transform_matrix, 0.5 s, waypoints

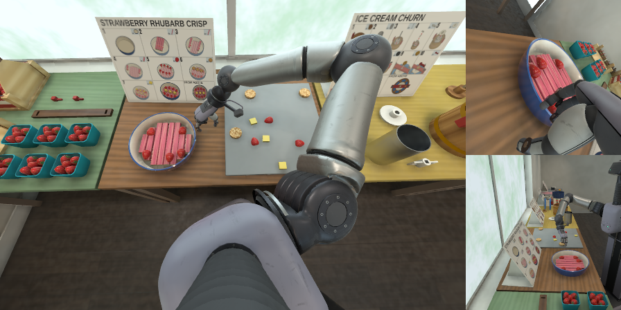R 439 -84 81, 1 0 -100, 8 100 0, 31, tips 12 9 104, 13 69 105, 5 36 62, -8 34 55. Base. Head -26 67. Camera 103 -27 581, 35 -17 -92, -44 -90 0
matrix: -0.997 0.078 0.006 0.439 0.078 0.997 0.000 -0.084 -0.006 0.001 -1.000 0.081; gripper: 0.031; thumb: 0.012 0.009 0.104; index: 0.013 0.069 0.105; middle: 0.005 0.036 0.062; ring: -0.008 0.034 0.055
base: 0.000 0.000 0.000
head: -0.454 1.169

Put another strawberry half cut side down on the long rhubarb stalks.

matrix: -0.999 -0.047 0.003 0.329 -0.047 0.999 -0.003 -0.237 -0.003 -0.004 -1.000 0.055; gripper: 0.030; thumb: 0.013 0.010 0.104; index: 0.013 0.069 0.106
head: -0.454 1.167
